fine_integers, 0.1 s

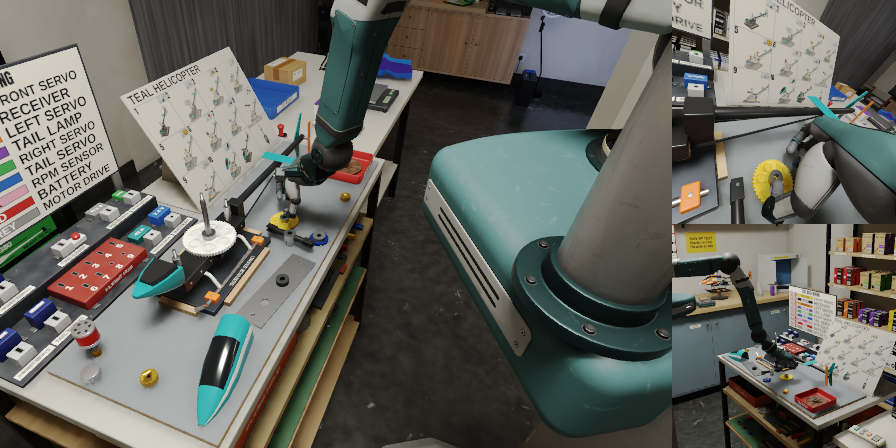R 550 321 54, -6 27 -96, 98 18 -1, 27, tips 16 18 107, 16 77 108, 6 43 74. Base. Camera -188 359 604, 76 -17 -63, -18 -98 5
54993,32131,5396,-18699,-22301,-2546,2747,1566,1751,10650,1638,7665,10759,594,4329,7386,0,0,0

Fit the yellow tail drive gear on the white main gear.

55131,31877,3581,-18744,-22293,-2611,2771,1560,1743,10648,1641,7660,10765,574,4328,7380,-8,1,-3
